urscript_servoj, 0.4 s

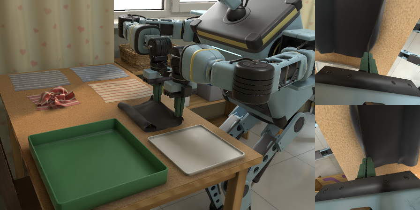R joints 127 37 -95 127 89 -86 1, 399 -119 35, 0 1 -100, 100 -1 0, 2. L joints 125 20 -92 117 89 -89 6, 402 32 36, 0 1 -100, -100 1 0, 2. Torso joints 281. Base. Camera 1028 847 506, -50 -77 -40, -85 53 5
servoj([2.2115, 0.6403, -1.6498, 2.2139, 1.5539, -1.5001, 0.0142]) # right
rq_move(251) # right
servoj([2.1737, 0.3519, -1.6028, 2.0390, 1.5485, -1.5536, 0.1073]) # left
rq_move(251) # left
set_torso([0.281])
set_base([0.000, 0.000, 0.0000])

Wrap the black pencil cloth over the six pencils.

servoj([2.2460, 0.6395, -1.6043, 2.1420, 1.6336, -1.5385, -0.0583]) # right
rq_move(255) # right
servoj([2.2040, 0.3445, -1.5608, 1.9534, 1.6172, -1.5924, 0.0292]) # left
rq_move(254) # left
